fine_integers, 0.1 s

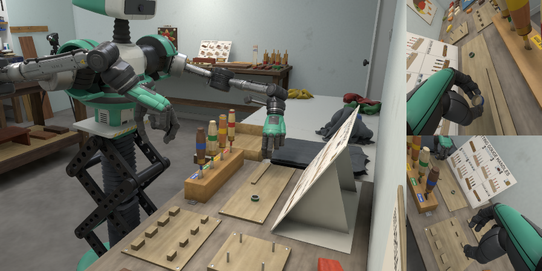R 438 -383 255, 0 0 -100, 82 57 0, 34, tips 15 22 125, 24 71 126, 6 71 126, -10 41 66, -21 39 59. L 587 68 79, 0 0 -100, -22 98 0, 17, tips 15 -31 124, 24 -63 125, 6 -63 125, -10 -40 60, -21 -40 54. Base. Camera 901 -1038 524, -43 84 -32, 89 45 0
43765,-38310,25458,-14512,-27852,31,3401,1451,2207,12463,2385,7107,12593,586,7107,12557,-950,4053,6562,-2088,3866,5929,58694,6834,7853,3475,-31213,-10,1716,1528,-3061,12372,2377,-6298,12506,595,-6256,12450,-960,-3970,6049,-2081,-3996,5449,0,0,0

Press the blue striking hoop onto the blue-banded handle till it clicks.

43743,-38350,25464,-14517,-27855,26,3393,1466,2195,12462,2383,7114,12591,583,7113,12554,-955,4068,6567,-2062,3867,5931,56653,3400,12546,4772,-31054,-9,197,1729,-4661,11923,2172,-5258,12205,596,-5505,12198,-964,-3970,5840,-2084,-3988,5248,0,-2,0
